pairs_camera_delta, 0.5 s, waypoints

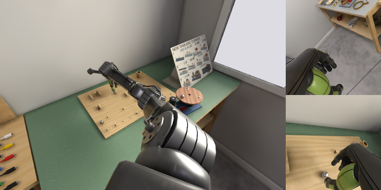R -180 -45 895, 1 76 64, 11 -64 76, 19, tips 15 23 124, 15 71 125, 7 44 74, -10 40 66, -22 39 59. L -373 567 -197, -1 77 64, 91 -26 33, 41, tips 15 -19 124, 21 -75 125, 4 -75 125, -13 -75 121, -28 -76 109. Base. Head -70 40. Camera 592, 0 -77 -64

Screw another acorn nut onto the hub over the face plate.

R: position x=+0 y=+0 z=+0 grip=+51 thumb thumb_x=+0 thumb_y=-35 thumb_z=-1 index index_x=+0 index_y=+34 index_z=-1 middle middle_x=+0 middle_y=+0 middle_z=+0 ring ring_x=+0 ring_y=+0 ring_z=+0 little little_x=+0 little_y=+0 little_z=-1 | L: position x=+0 y=+0 z=+0 rotation rx=+0.1 ry=+0.0 rz=+0.0 grip=-1 thumb thumb_x=+0 thumb_y=+0 thumb_z=+0 index index_x=+0 index_y=+0 index_z=+0 ring ring_x=+0 ring_y=+0 ring_z=+0 little little_x=+0 little_y=+0 little_z=+0 | base forward=+0 left=+0 turn_left=+0.0
